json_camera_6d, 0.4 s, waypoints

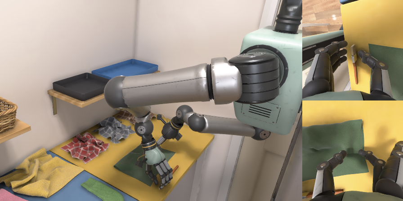R 41 213 1257, -46 67 58, 54 -31 78, 30, tips 0 -25 145, 23 101 130, 0 23 147, -23 100 131. L 37 330 1040, 28 95 10, -70 13 70, 28, tips 0 23 145, 23 -21 146, 0 -22 147, -23 -22 147. Base. Camera 1549, 8 -91 -41
{"right": {"position": [0.041, 0.213, 1.257], "rotation": [-0.703, -0.675, 0.224, 0.545, -0.308, 0.780], "gripper": 0.030, "thumb": [0.000, -0.025, 0.145], "index": [0.023, 0.101, 0.130], "middle": [0.000, 0.023, 0.147], "ring": [-0.023, 0.100, 0.131]}, "left": {"position": [0.037, 0.330, 1.040], "rotation": [-0.653, 0.265, -0.709, -0.704, 0.134, 0.698], "gripper": 0.028, "thumb": [0.000, 0.023, 0.145], "index": [0.023, -0.021, 0.146], "middle": [0.000, -0.022, 0.147], "ring": [-0.023, -0.022, 0.147]}, "base": [0.000, 0.000, 0.000]}

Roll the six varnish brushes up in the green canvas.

{"right": {"position": [0.041, 0.213, 1.257], "rotation": [-0.703, -0.675, 0.224, 0.545, -0.309, 0.780], "gripper": 0.030, "thumb": [0.000, -0.024, 0.145], "index": [0.023, 0.103, 0.130], "middle": [0.000, 0.023, 0.147], "ring": [-0.023, 0.103, 0.128]}, "left": {"position": [0.033, 0.305, 1.033], "rotation": [-0.679, 0.250, -0.690, -0.687, 0.116, 0.718], "gripper": 0.028, "thumb": [0.000, 0.024, 0.145], "index": [0.023, -0.021, 0.146], "middle": [0.000, -0.022, 0.147], "ring": [-0.023, -0.022, 0.147]}, "base": [0.000, 0.000, 0.000]}
